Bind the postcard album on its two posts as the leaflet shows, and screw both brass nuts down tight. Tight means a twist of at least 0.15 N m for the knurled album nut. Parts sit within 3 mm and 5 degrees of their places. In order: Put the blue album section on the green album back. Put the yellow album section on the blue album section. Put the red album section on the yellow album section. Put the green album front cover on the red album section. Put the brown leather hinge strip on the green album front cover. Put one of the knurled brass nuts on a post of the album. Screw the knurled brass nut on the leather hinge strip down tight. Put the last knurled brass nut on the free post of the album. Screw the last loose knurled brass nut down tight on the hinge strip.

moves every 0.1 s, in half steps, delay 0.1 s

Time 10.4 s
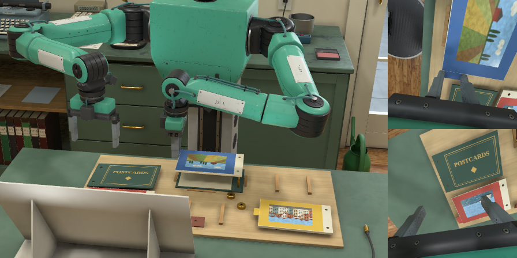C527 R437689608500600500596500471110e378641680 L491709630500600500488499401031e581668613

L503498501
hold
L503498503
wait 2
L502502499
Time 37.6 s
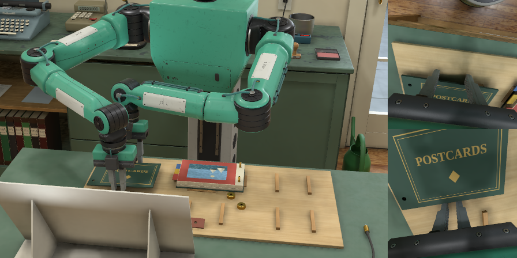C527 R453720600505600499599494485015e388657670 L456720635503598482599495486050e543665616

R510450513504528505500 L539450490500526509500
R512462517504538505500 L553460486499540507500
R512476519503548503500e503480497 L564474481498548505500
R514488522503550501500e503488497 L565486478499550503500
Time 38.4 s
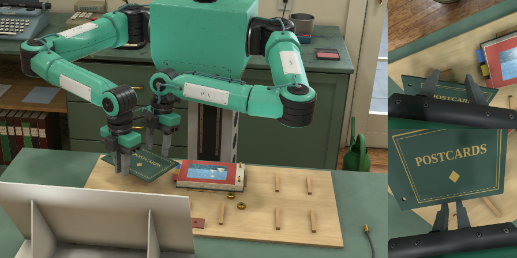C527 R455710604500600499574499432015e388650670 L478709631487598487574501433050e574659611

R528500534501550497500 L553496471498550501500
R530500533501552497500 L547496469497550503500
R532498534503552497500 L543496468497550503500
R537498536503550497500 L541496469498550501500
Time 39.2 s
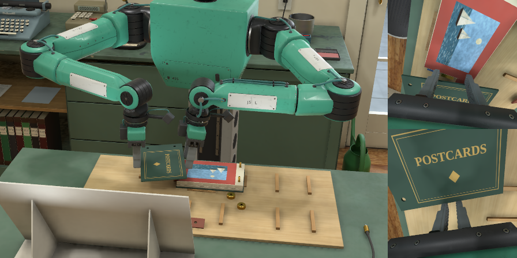C527 R465710616500600499504499400016e389651670 L500709618482598501504501400050e603657616

R552498534500552496500 L525496472499552503500
R553496532500550496500 L519496474499550503500
R555496531500550496500 L516498476499550503500
R558498529500552496500 L514498477500550504500
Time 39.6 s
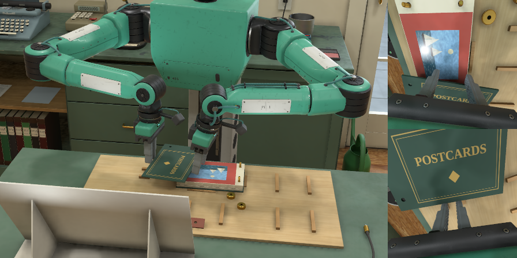C527 R475710623499600499465499406016e392652667 L507709611484598508465501406050e609655618

R561496526498552496500 L513498479500550504500
R563496525498550496500 L510498483499552503500
R566496522498552496500 L507498486501552502500e484496494
R566496517499552498500 L503498488501552502500
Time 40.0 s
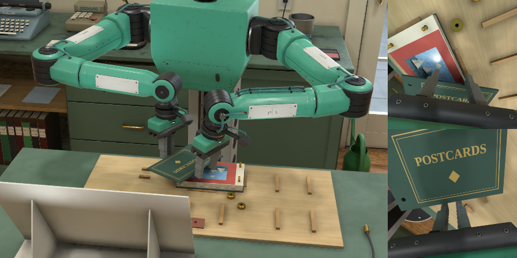C527 R486711629499600499431499427016e399654662 L512709605487598513431501427050e609656618

R565496515498552496500 L502500490501552502500
R568496512498552496500 L502500495501552502500
R569496509498552496500 L502498499501550502500
R570498505497552497500 L501498502502550504500
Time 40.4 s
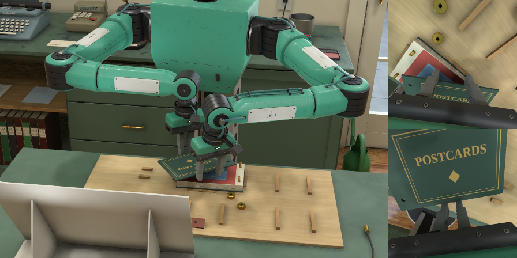C527 R500711634499600500408499460016e410655656 L514709600494598517409501460050e607655617

R566498502497550497500 L500500504503550503500e484496494
R560496498497546497500 L499500507503546501500
R550496496497540499500 L498498510503538501500
R537496495497530499500 L498498512503528501500
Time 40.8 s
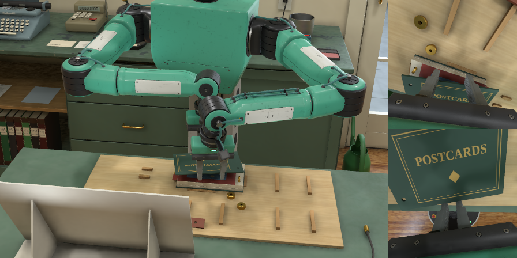C527 R514711635499600501400499496016e423657652 L515710599500598518400501496050e604654616

R524496494497518497500 L498500512502518499500
R513496494495510498500 L498500512502510499500
hold
hold
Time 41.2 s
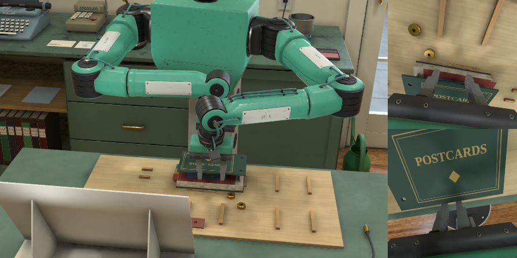C527 R520711635499600500401499512015e429658650 L515710599503598518401501512050e603654616

R498496494497500499500 L496498511
hold
R496498495502500499500 L494504511505498502500
R494500496504500500500 L494512511509498500500
R494500496504500500500 L494512511511498500500
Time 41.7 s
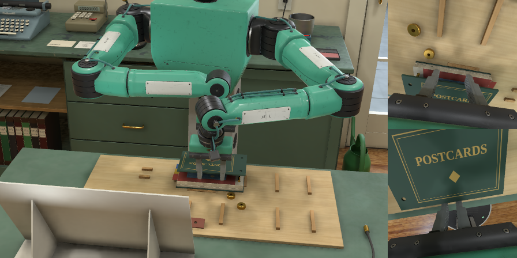C527 R520711635499600502401499512015e429658650 L515710599503598519401501511050e603654616

R494502496504500498500 L493510514509500500500
R494504496 L495508513
R496504495 L497508512
R498506494 L498510512
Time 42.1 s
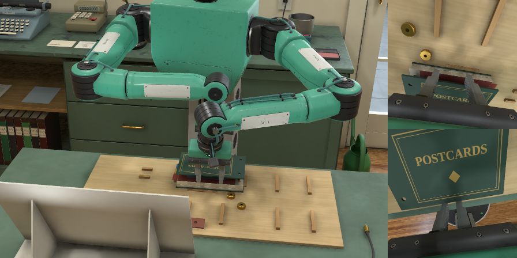C527 R519712636500600506401499512015e428660651 L514713599503597523401500512050e601656615

R498510494 L498512510
R498512494 L498514510
R498512494 L498514510
R499508494 L498508510
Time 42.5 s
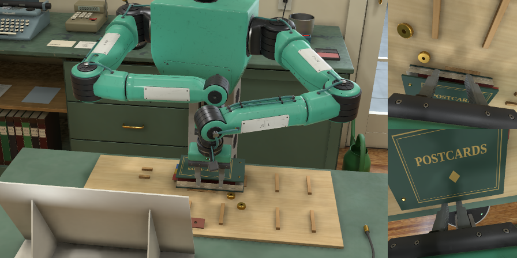C527 R519715636500600506401499512015e428661651 L514715599502597523401500511050e601658616

L498504510
R498500494
R496502495 L497502512
L497504512
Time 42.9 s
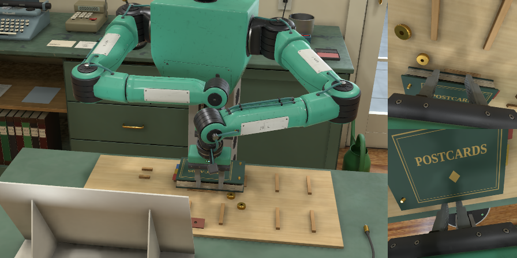C527 R519716636500600506401499512015e428662651 L514717599503597523401500512050e601658616

R498500496 L499502513
L500502511
R499500494
hold
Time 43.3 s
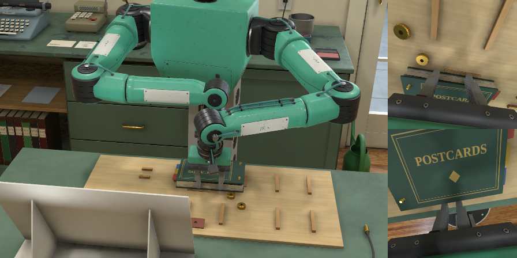C527 R519717636500600506401499512015e428662651 L514717599502597523401500511050e601659616

L498500510
R495498493
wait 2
R498498494
hold
R498498494498500501500
L498500510504498500500
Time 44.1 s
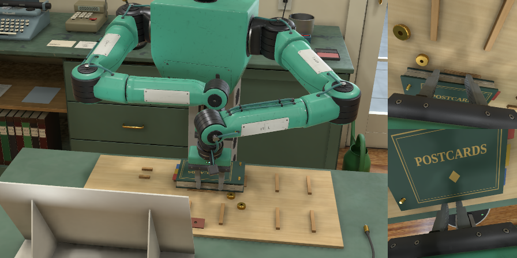C527 R519717636500600506401499512015e428662651 L514718599502597523401500511050e601659616

R496498495
R496498495 L496500511
L497500512
R497498497498500501500 L497500514
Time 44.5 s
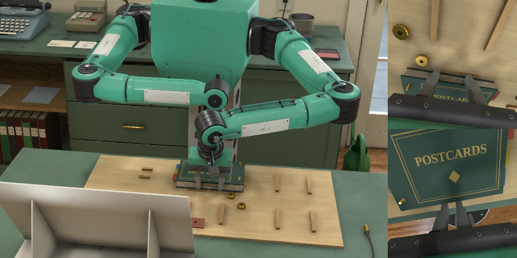C527 R519717636499600506401499512015e428662651 L514718599502597524401499510050e601659616

L497500514503500501500
R498498496496500502500 L499500513
R500498496 L500500511
hold
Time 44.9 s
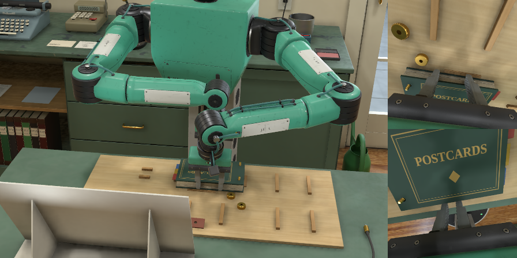C527 R519717636499600507401498511015e428662651 L514718600501597524401499511050e602659616

R499496494498500501500 L500498509
R499496492
R497498493
R496498495 L496500511
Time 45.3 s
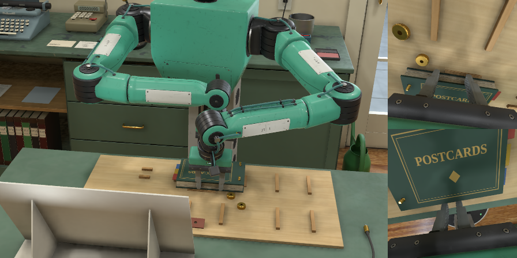C527 R519717636498600507401497511015e429662651 L515718600501597524401499511050e602659616

hold
hold
hold
R500490509 L496492495503500501500
R499478522 L494480481502498499500
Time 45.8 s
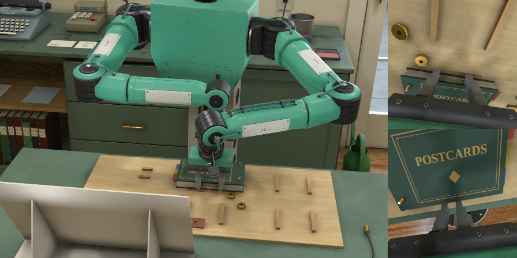C527 R519717636498600507401497511015e429662651 L514718600501597524401499511050e602660616

R485452526 L488454472498486496503e481472491
R466430523 L481434471495470493508
R435438530497500499500 L469450454491446489500
R406458541 L459482435487424484505
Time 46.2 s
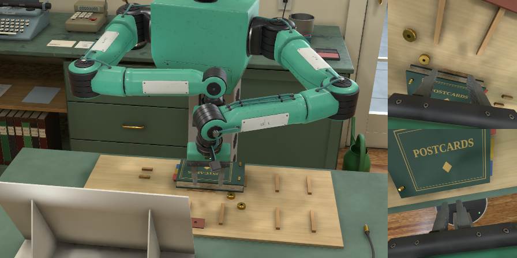C527 R516708640498600505401497511015e425657651 L512710594501597524400501499058e599654614

R395470543499500498500 L453500427484414483500
R394472546499500498500 L454504424483412486506e436490488
R394468548498500501500 L457504425484410489500e432486488
R396468547498500501500e398480566 L456502428483412492505
